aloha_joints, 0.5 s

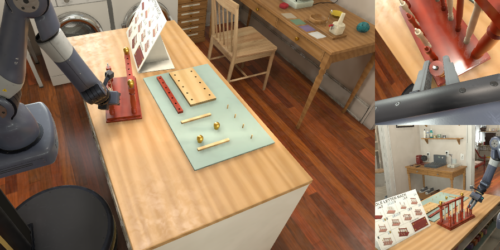R joints 11 35 123 80 40 -147, 404 76 92, 29 58 -76, 90 -45 0, 23. Torso joints 575. Base. Camera 288 -871 891, 31 63 -71, 91 -40 4
[0.194, 0.618, 2.144, 1.388, 0.696, -2.558, 0.21, 0.575, 0.000, 0.000, 0.000]

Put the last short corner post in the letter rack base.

[0.192, 0.642, 2.141, 1.411, 0.690, -2.589, 0.35, 0.575, 0.000, 0.000, 0.000]
